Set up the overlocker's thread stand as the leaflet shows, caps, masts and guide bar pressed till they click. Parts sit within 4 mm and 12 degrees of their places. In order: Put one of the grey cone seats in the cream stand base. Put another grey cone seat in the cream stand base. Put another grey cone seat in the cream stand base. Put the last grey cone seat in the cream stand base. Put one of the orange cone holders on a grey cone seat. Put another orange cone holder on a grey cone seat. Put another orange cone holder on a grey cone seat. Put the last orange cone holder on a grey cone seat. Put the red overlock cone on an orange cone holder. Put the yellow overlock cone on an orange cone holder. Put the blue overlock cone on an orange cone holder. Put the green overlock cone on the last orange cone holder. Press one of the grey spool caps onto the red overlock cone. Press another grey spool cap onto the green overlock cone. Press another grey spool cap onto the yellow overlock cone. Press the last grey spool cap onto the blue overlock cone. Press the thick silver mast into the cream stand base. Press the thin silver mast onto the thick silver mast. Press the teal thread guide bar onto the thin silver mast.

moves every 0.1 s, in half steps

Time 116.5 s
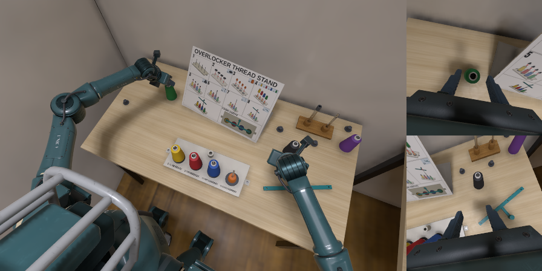C564 R557689318522588542588500453053e563651222 L444711424521588541589500454057e379649349

L501550501
L501546501
L500536500
L500526500500500500460
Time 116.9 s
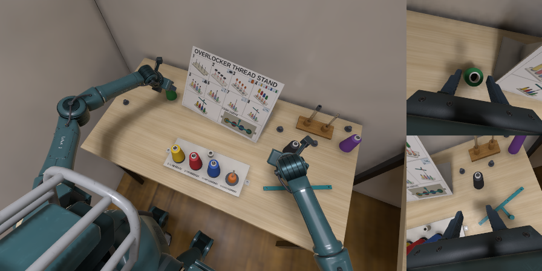C564 R557689318522588542588500453053e563651222 L444720424521588541589500454057e380653349

L500514500500500500460
L500508500500500500460
L500502500500500500460
L500502500500500500490
L500502500500500500490
L500502500500500500490
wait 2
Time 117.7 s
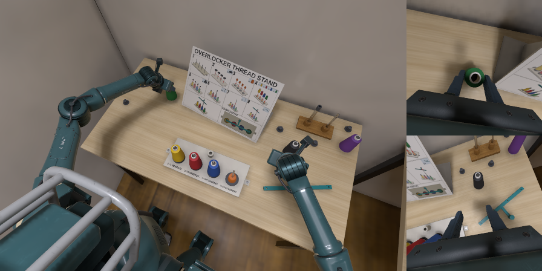C564 R557689318522588542588500453053e563651222 L444721424521588542589500454042e381654349

L503474494
L509446486500502500500
L525428462
L543434435500504500500
